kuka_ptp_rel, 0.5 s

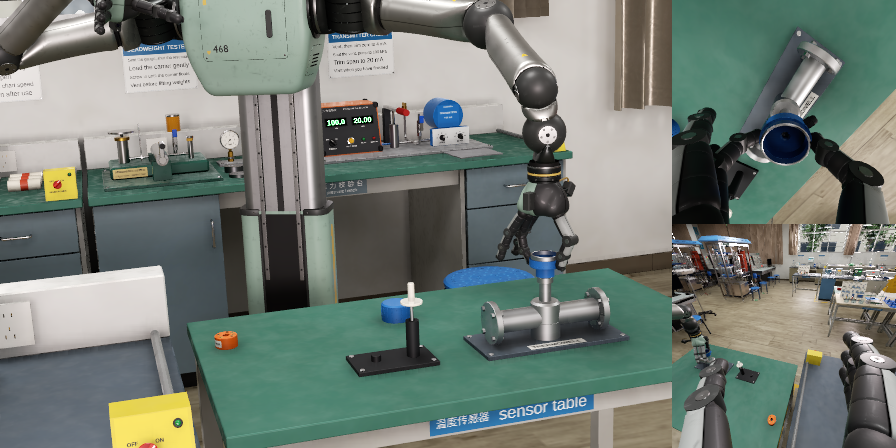R joints 65 58 -30 142 -61 -18 -156, 508 -76 1427, 68 67 -29, 71 -70 7, 126, tips 0 -75 145, 23 74 147, 0 74 147, -23 74 147. L joints 75 67 -102 54 -66 10 -46, 466 656 958, -1 -1 -100, 58 82 -1, 49, tips 0 36 144, 23 -82 144, 0 -31 146, -23 -82 143. Torso joints 910. Base. Camera 2204 686 1437, -95 -23 -23, -22 97 -5

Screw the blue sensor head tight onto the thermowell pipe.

R: PTP_REL {A1 0.13, A2 -0.05, A3 -0.02, A4 0.01, A5 -0.10, A6 0.01, A7 0.11}
L: PTP_REL {A1 3.13, A2 0.15, A3 -5.63, A4 1.37, A5 2.07, A6 1.87, A7 -9.37}
L: GRIP(34.7)
L: SET_ring({ring_x 0.0, ring_y 1.6, ring_z -0.2})
